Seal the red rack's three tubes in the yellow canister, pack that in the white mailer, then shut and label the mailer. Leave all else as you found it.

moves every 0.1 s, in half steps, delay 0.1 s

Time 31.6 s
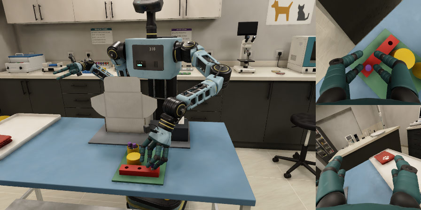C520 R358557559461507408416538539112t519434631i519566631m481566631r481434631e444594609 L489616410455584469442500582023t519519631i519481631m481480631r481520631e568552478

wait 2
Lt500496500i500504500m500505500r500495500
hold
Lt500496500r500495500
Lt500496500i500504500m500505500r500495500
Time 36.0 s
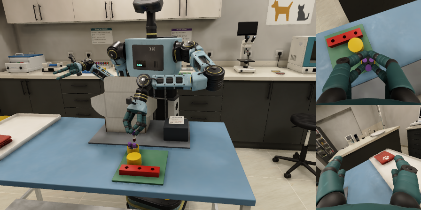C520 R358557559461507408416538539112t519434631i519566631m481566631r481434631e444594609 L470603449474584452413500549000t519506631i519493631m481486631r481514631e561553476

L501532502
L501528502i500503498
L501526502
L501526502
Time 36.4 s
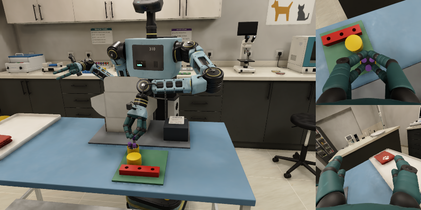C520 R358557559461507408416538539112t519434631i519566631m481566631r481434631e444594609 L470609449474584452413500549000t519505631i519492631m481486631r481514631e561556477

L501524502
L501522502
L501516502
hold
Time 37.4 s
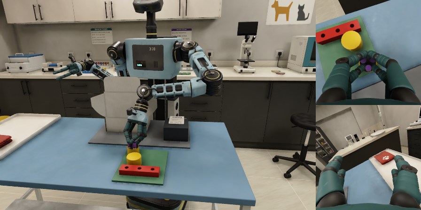C520 R358557559461507408416538539112t519434631i519566631m481566631r481434631e444594609 L470615449474584452413500549000t519506631i519492630m481486631r481514631e560558478

Lt500514501i500487501m500494500r500505500
Lm500494500r500505500
Lt500504500i500495500m500497500r500503500
Li500499500
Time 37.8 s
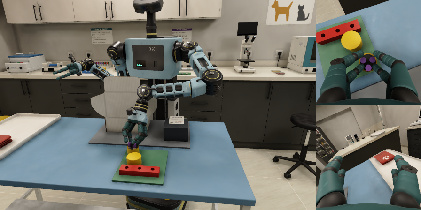C520 R358557559461507408416538539112t519434631i519566631m481566631r481434631e444594609 L470615449474584452413500549020t519518631i519482631m481482631r481518631e560558478

hold
Lt500499500i500501500
hold
hold
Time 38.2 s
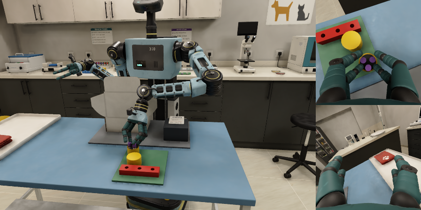C520 R358557559461507408416538539112t519434631i519566631m481566631r481434631e444594609 L470615449474584452413500549024t519520631i519480631m481480631r481520631e560558478

L502474499503498500500t500502500i500498500m500498500r500502500e500484493
L502452496506494501500t500514500i500486500m500486500r500514500e499474488
L504452485512484499500t500519500i500480500m500480500r500520500
L505468476520476497500
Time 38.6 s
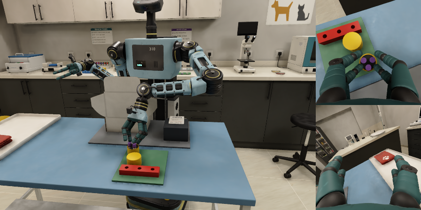C520 R358557559461507408416538539112t519434631i519566631m481566631r481434631e444594609 L470612448474584453412500548030t519524631i519477631m481477631r481523631e560556477

L506486468525468496500
L505496466529466496500
L506500465529464496500
L506502465529464496500t500501500
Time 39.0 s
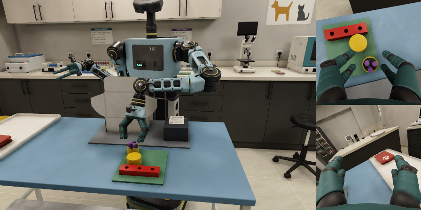C520 R358557559460507408416538539112t519434631i519566631m481566631r481434631e444594608 L471608444482590461406496533061t519539631i519461631m481461631r481539631e556555476

L505502464529464496500
L505502464529464496500
L506502465529464496500
L506502465528464497500
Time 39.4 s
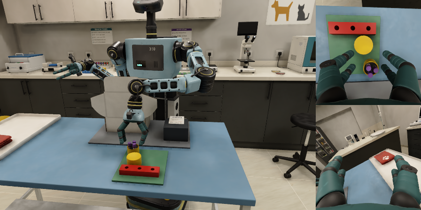C520 R358557559460507408416538539112t519434631i519566631m481566631r481434631e444594609 L472609438492596475401495513063t519539631i519461631m481461631r481540631e549554475

L506504465528464497500
L506504465528466497500
L506504468525468496500
L505502474522474496500
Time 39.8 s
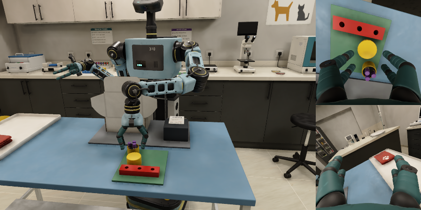C520 R358557559460507408416538539112t519434631i519566631m481566631r481434631e444594609 L473610432498599490400497491063t519539631i519461631m481461631r481540631e541553474

L505500484513482498500
hold
hold
hold
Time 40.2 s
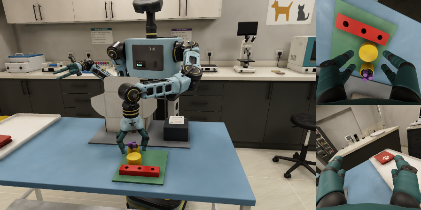C520 R358557559460507408416538539112t519434631i519566631m481566631r481434631e444594609 L473610429500600500402500479063t519539631i519461631m481461631r481540631e535552475

L501500502500500500500
hold
hold
hold
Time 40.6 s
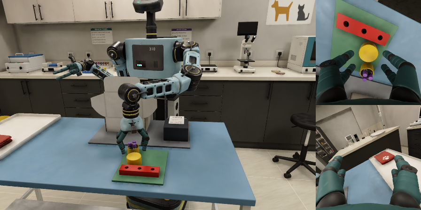C520 R358557559461507408416538539112t519434631i519566631m481566631r481434631e444594609 L473610429500600500402500479063t519539631i519461631m481461631r481540631e535552475

L501514502
L501528502
L501540502
L503542500
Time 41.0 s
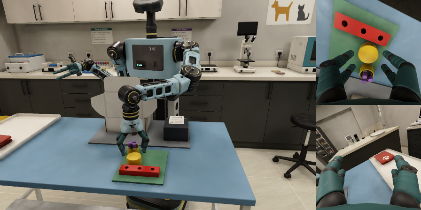C520 R358557559461507408416538539112t519434631i519566631m481566631r481434631e444594609 L473613429500600500402500479063t519539631i519461631m481461631r481540631e534553475

L501540502
L501538502
L501526502e494502502
hold
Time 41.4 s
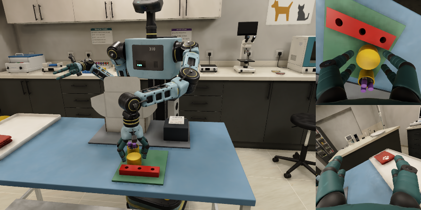C520 R358557559461507408416538539112t519434631i519566631m481566631r481434631e444594609 L473620429500600500402500479063t519539631i519461631m481461631r481540631e533555476

hold
hold
hold
Lt500494500i500506500m500506500r500494500
Lt500488500i500512500m500512500r500488500
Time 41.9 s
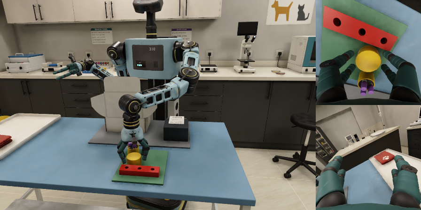C520 R358557559461507408416538539112t519434631i519566631m481566631r481434631e444594609 L473621429500600500402500479063t519539631i519461631m481461631r481540631e532555476

Lt500488500i500512500m500512500r500488500
Lt500488500i500512500m500512500r500488500
Lt500495498i500508498m500508498r500492498
Lt500484495i500525492m500526492r500475492
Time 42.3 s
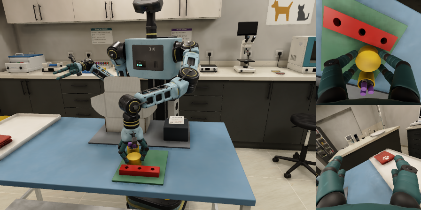C520 R358557559461507408416538539112t519434631i519566631m481566631r481434631e444594609 L473621429500600500402500479044t519529632i519469631m481469632r481531632e532555476

Lt500474489i500540482m500541481r500461482
Lt500472488i500543479m500543478r500458479
Lr500459480
Lt499474490
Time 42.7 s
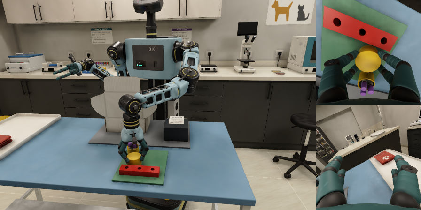C520 R358557559461507408416538539112t519434631i519566631m481566631r481434631e444594609 L473621429500600500402500479039t519527630i519471631m481471631r481528630e532555476

Lm500542479
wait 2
L501476502500504500500
L501450502500510500500
L501420504500516500500
L501406512500520500500
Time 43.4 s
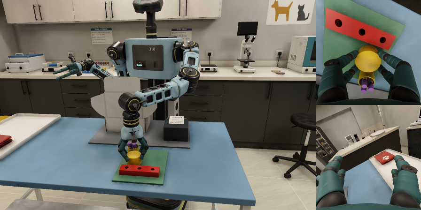C520 R358557559461507408416538539112t519434631i519566631m481566631r481434631e444594609 L473619429500600500402500480039t520527630i519471631m481471631r481528630e533554475

L498416537500526500500
L492440566500532500500
L489468588502534499500
L488488597502534499500e528508501
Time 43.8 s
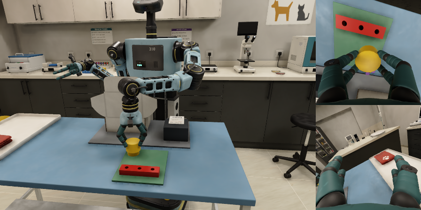C520 R358557559461507408416538539112t519434631i519566631m481566631r481434631e444594609 L473606432500600499400500492039t520527630i519471631m481471631r481528630e538551474

L490504583503528500500
L494514562503520500500
L496514538503512500500
hold
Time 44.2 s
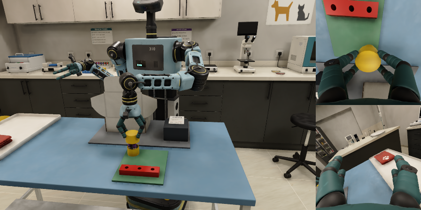C520 R358557559461507408416538539112t519434631i519566631m481566631r481434631e444594608 L470604447500600499401500511039t520527630i519471631m481471631r481528630e542552474

hold
hold
L502500503
hold
L501506502
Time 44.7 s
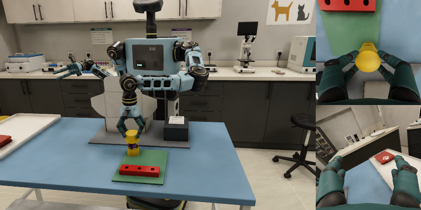C520 R358557559461507408416538539112t519434631i519566631m481566631r481434631e444594608 L470605449500600500401500514039t520527630i519471631m481471631r481528630e542553474

L501518502
L501528502
L501534502
L501530502
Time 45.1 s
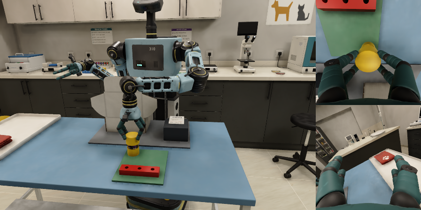C520 R358557559461507408416538539112t519434631i519566631m481566631r481434631e444594608 L470608449500600500401500513039t520527630i519471631m481471631r481528630e542554475

L501526502
L501520502
L501518502
L501512502
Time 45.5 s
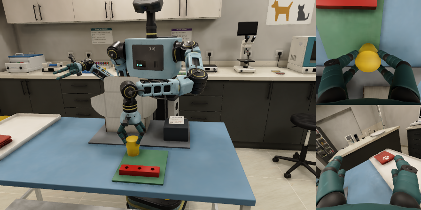C520 R358557559461507408416538539112t519434631i519566631m481566631r481434631e444594608 L470613449500600500401500514039t520527630i519471631m481471631r481528630e542556475

hold
L503502500i501542479m501542479r501460481
Li501542479m501542479r501460481
Li501542479m501542479r501460481
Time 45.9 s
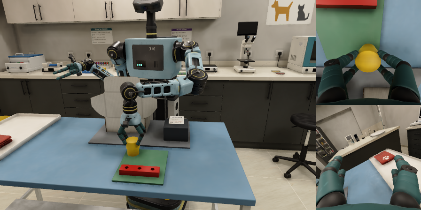C520 R358557559461507408416538539112t519434631i519566631m481566631r481434631e444594608 L470614449500600500401500514039t520527630i519471631m481471631r481528630e542556476

Li501542479m501542479r501460480
Li501542479m501542479r501460480
Lt499475491i501542479m501542479r501460480
Li501542479m501542479r501460481
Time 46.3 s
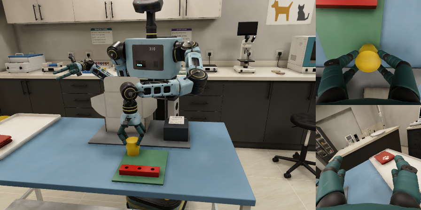C520 R358557559461507408416538539112t519434631i519566631m481566631r481434631e444594608 L470614449500600500401500514039t520527630i519472631m481471631r481528630e542556476

L501502502498504501500i501542479m501542479r501460481
L501502502498524501500i502542479m502542479r502460481
L503502500500552500500i502542479m502542479r502460480
L503502500500588500500i502542479m502542479r502460480e501488494
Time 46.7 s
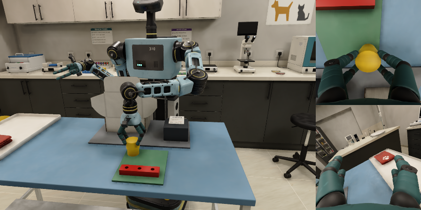C520 R358557559461507408416538539112t519434631i519566631m481566631r481434631e444594608 L470614449500600500402500520039t520527630i519472631m481471631r481528630e542556476

L503502500500616500500i502542479m502542479r502460480
L503502500500632500500i502542479m502542479r502460480
L503502500500640500500i502542479m502542479r502460481
L503502500501642502500i502542479m502542479r502460481e500482493
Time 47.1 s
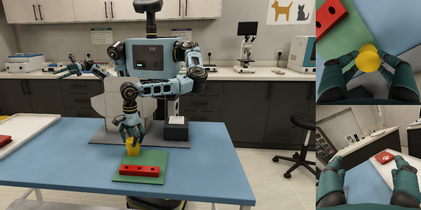C520 R358557559461507408416538539112t519434631i519566631m481566631r481434631e444594609 L470614449500600500426500567039t520527630i519472631m481471631r481528630e542554475

L503502500501644502500i502542479m502542479r502460480
L502502499501644502500i502542479m502542479r502460480
L502502499500644500500i502542479m502542479r502460481
L500502500500644500500i502542479m502542479r502460481
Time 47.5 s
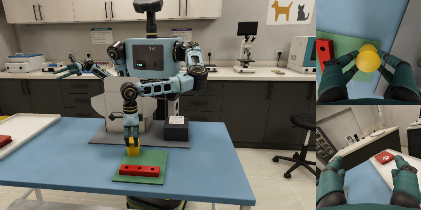C520 R358557559461507408416538539112t519434631i519566631m481566631r481434631e444594608 L470614449500600500507500600039t520527630i519472631m481471631r481528630e542552474

L501502502500644500500i502542479m502542479r502460480e499486496
L501502502500644500500i502542479m502542479r502460480
L501502502500644500500i502542479m502542479r502460480
L501502502500644500500i502542479m502542478r502460480
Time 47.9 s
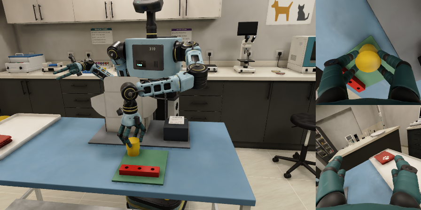C520 R358557559461507408416538539112t519434631i519566631m481566631r481434631e444594608 L470614449500600499577500563039t520527630i519472631m481471631r481528630e542550473

L501502502502644499500i502542479m502542478r502460480
L501502502502644499500i502542479m502542479r502460480e498488497
L501502502502644499500i502542479m502542479r502460480
L501502502500644500500i502542479m502542479r502460480
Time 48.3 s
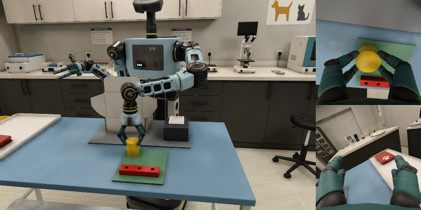C520 R358557559460507408416538539112t519434631i519566631m481566631r481434631e444594608 L470614449500600500599500487039t520527630i519472631m481471631r481528630e542548473

L501502502500642500500t498475491i502541479m502542479r502460480
L502502503500642500500i502541479m502542479r502460480e498488497
L502502503502644499500i502541479m502542479r502460480
L502502503500644500500i502541479m502542478r502460480
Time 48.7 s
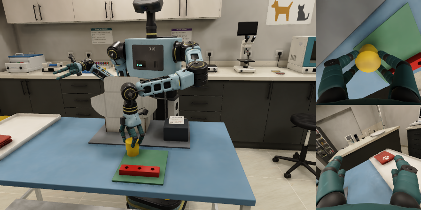C520 R358557559460507408416538539112t519434631i519566631m481566631r481434631e444594609 L470614448500600500559500419039t519527630i519472630m481471631r481528630e542547472

L502502503500644500500i502541479m502542478r502460480
L504502502499642498500i502541479m502542478r502460480
L504502502499642498500i502541479m502542478r502459480e496490498
L503502500499642498500i502541479m502542478r502459480
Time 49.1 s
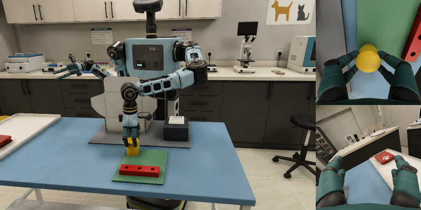C520 R358557559460507408416538539112t519434631i519566631m481566631r481434631e444594608 L470615449499600500492500400039t519527630i519472630m481471631r481528630e542546472

L503502500500642500500i502541479m502542478r502459480
L503502500500628500500i502541479m502542478r502459480
L503502500500606500500i502541479m502542478r502459480
L503502500500570500500i502541479m502542478r502459480
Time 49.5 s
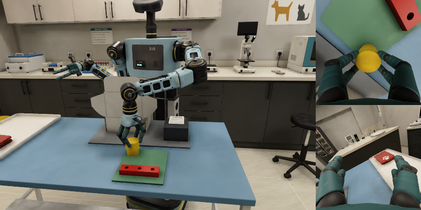C520 R358557559461507408416538539112t519434631i519566631m481566631r481434631e445594608 L470615449500600500419500442039t519527630i519472630m481471631r481528630e541544472

L504502499498538501500i502541479m502542478r502459480
Li502541479m502542478r502459480
Li502541479m502542478r502459480
Li502541479m502542478r502459480
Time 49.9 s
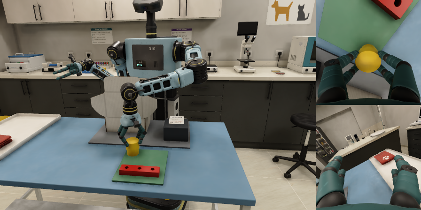C520 R358557559461507408416538539112t519434631i519566631m481566631r481434631e445594608 L470615449500600500407500462039t519527630i519472630m481471631r481528630e542544472

L503502500i502541479m502542478r502459480
L503494500499496498500i502541479m502542478r502459480
L503478500499490498500i502541479m502542478r502459480e500486497
L506458501500482500500i502541479m502542478r502460480e506478495
L511442502500470500500i502541479m502542478r502460480e514474495
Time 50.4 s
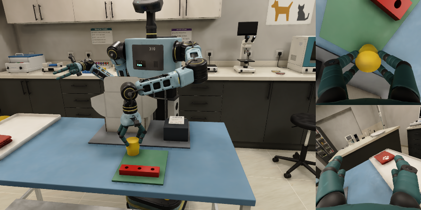C520 R358557559461507408416538539112t519434631i519566631m481566631r481434631e444594608 L470614449500600500408500461039t519527630i519472630m481471631r481528630e542544472

L530442503500462500500i502541479m502542478r502459480e531470494
L562454503500458500500i502541479m502542478r502459480e562478499
L596470501500458500500i502541479m502542478r502459480e595484506
L621482501500460500500i502541479m502542478r503460480e611490514
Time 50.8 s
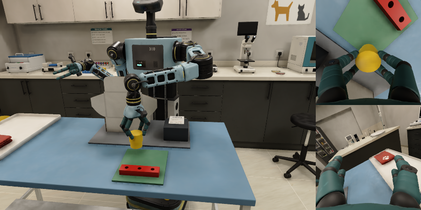C520 R358557559461507408416538539112t519434631i519566631m481566631r481434631e444594609 L476605449500600500419500442039t519527630i519472630m481471631r481528630e547539471

L631490501500460500500i502541479m502542478r503460480e618490524
L637494502502460499500i502541479m502542478r503459480
L638496504502460499500i502541479m502542478r503459480
L638498504502460499500i502541479m502542478r503459480
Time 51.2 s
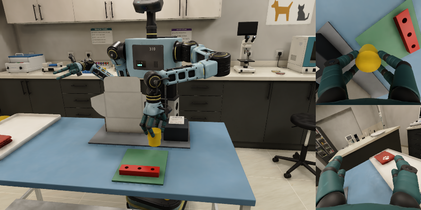C520 R358557559461507408416538539112t519434631i519566631m481566631r481434631e444594609 L497603449500600499434499425039t519527630i519472630m481471631r481528630e566537474

L639498505502462499500i502541479m502542478r503459480
L639498505502462499500i502541479m502542478r503459480
L638498511502460499500i502541479m502542478r503459480
L637498519502460499500i503541479m502542478r503459480
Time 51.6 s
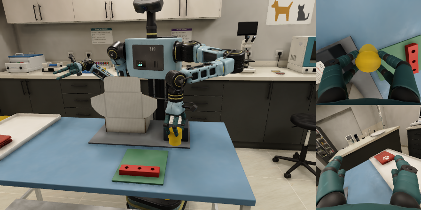C520 R358557559461507408416538539112t519434631i519566631m481566631r481434631e444594609 L519603449500600500452499412039t519527630i519472630m481471631r481528630e584536483

L634500532502460499500i503541479m502542478r503459480
L628502547500460500500i503541479m503542478r503459480
L620506563500460500500i503541479m503542478r503459480
L607510579502462499500i503541479m503542478r503459480
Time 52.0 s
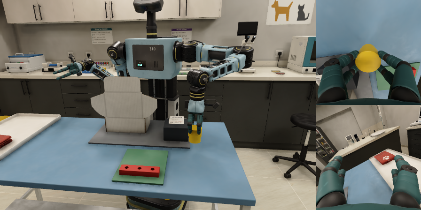C520 R358557559461507408416538539112t519434631i519566631m481566631r481434631e444594608 L541603454499600500473499404039t519527630i519472630m481471631r481528630e599533498

L597512595502464499500t499475492i503541479m503542478r503459480
L587514605502466499500i503541479m503542478r503459480e547478622
L574520602502468499500i503541479m503542478r503459480e533480618
L555534586502474499500t499474491i503541479m503542478r503459480e523480590
